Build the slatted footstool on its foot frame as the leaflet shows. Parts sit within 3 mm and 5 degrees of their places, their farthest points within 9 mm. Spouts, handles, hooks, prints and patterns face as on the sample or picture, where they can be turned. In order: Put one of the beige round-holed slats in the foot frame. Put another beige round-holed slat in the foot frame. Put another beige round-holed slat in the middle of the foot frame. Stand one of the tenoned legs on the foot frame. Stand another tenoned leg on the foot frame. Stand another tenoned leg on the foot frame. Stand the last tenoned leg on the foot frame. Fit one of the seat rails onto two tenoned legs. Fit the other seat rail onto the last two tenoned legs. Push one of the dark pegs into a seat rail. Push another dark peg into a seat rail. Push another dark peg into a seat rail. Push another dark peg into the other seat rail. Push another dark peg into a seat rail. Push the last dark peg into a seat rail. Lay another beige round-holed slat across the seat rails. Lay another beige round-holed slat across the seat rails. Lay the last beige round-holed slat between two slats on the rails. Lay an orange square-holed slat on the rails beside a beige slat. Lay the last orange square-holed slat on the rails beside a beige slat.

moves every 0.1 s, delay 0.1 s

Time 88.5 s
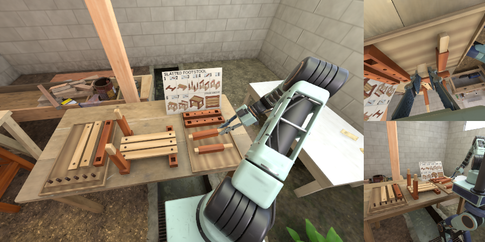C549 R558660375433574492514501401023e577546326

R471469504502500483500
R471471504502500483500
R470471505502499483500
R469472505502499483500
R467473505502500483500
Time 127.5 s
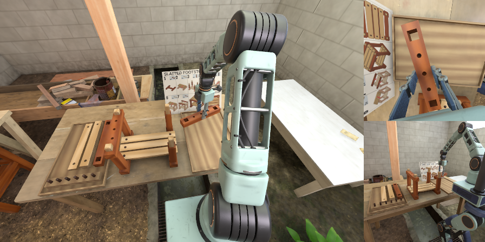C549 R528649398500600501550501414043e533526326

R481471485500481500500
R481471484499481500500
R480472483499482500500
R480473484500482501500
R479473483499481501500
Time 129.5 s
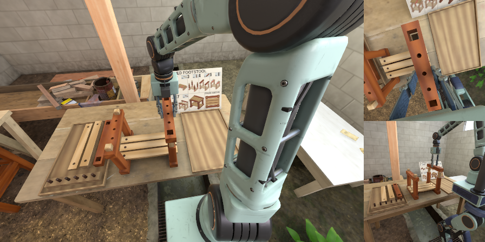C549 R484613362500600501599500514043e525506292

hold
hold
hold
R501504501500499499500
R501508501
R500510500
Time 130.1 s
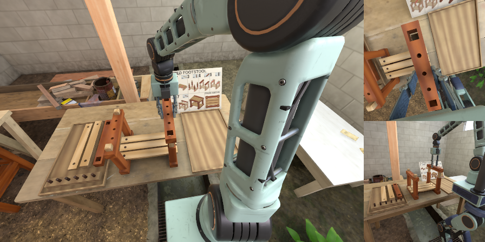C549 R484614362500600501599500514043e524506293

R500509500
hold
R501507499
hold
hold
R501504498499500500510
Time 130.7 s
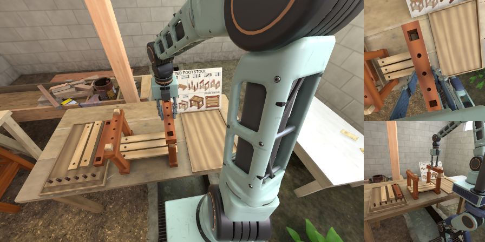C549 R483616363500600502599500515043e524507295

R501501498
hold
R500497500
R500493500
R500488500
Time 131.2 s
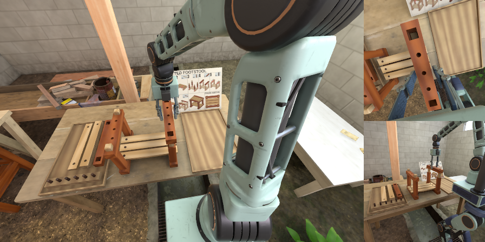C549 R484616362500600501599500515053e524507294

R500486500
R500487500
R500491500
R500496500
hold
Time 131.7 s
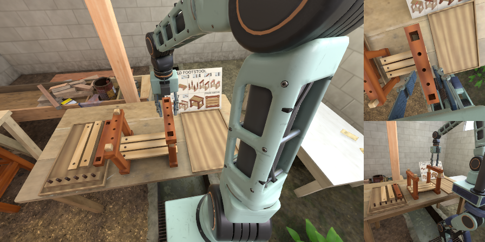C549 R484610362500600501599500515053e524506291

hold
R500500500500500500460
hold
hold
hold
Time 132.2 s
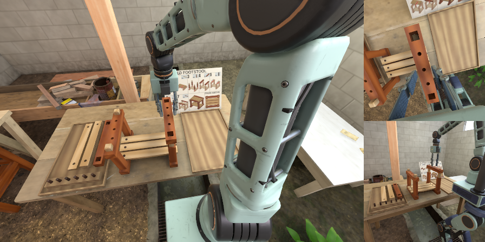C549 R484610362500600501599500515042e524506291

hold
hold
R500501500
R500507500
R500514500
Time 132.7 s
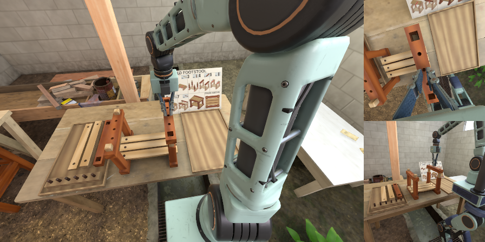C549 R484610362500600501599500515013e524506291

R500517500
R500518500e503503511
R501521502
R501526501
R501526497
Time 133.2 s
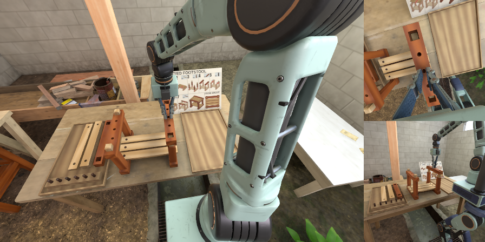C549 R484616363500600502599500515013e525507295

R501526497
R501526497
R501522501
R501519501
R501516501
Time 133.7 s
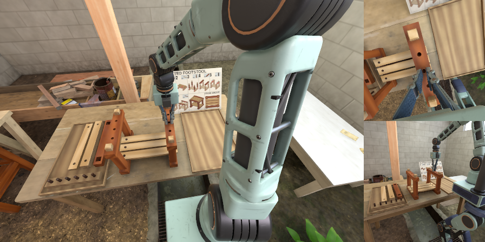C548 R484625362500600501599500515013e524508299

R501516501
hold
hold
R501509502
R500502503
R500494503500500499500
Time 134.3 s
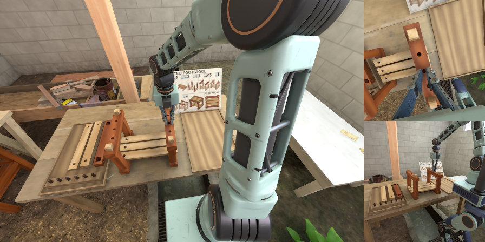C548 R484625362500600501599500515013e525509300

R500485502
R500475500
R500471499
R500475500
R500482500
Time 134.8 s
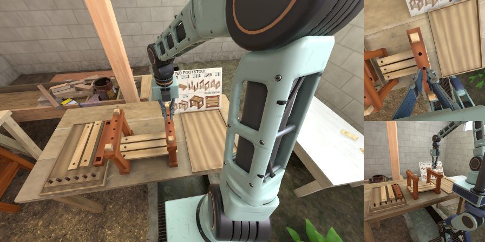C549 R484616362500600501599500515013e525507294

R500491501
hold
R500501500
hold
hold
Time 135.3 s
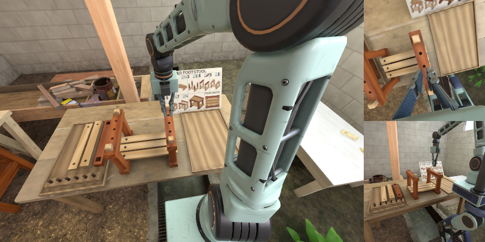C549 R484611362500600501599499515013e525506292

B500502500
B499506500
B498510500
B496514500
B496517500
B495521500
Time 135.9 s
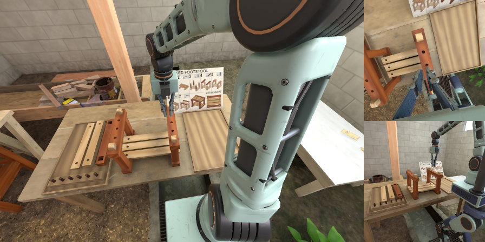C549 R484611362500600501599500515013e525506292

B495524501
B494528501
B493530500
B492533500
B492534500
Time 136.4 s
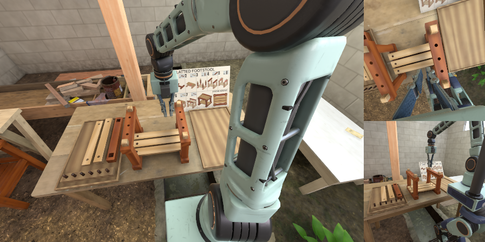C549 R484611362500600501599500515013e525506292

B492536501
B492537501
B492538501
B491538500
B491538500
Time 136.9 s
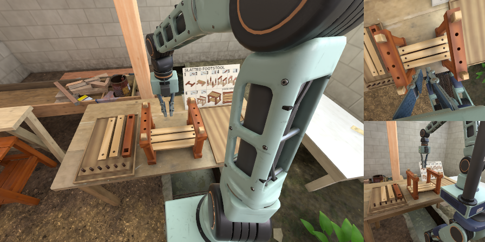C549 R484611362501600501599499515013e525506293

B492537500
B492536501
B492535501
B492533500
B493530500
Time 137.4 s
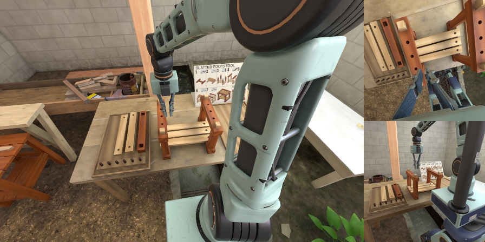C549 R484611362501600501599499515013e525506293

B494528500
B495525500
B495522500
B496519501
B497515501
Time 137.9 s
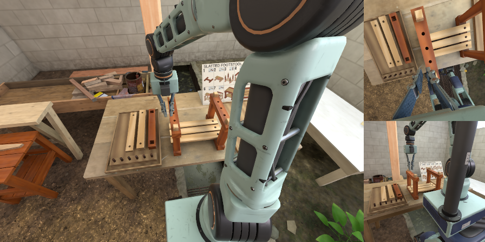C549 R484611362501600501599499515013e525506292

B497511500
B498507500
hold
hold
hold
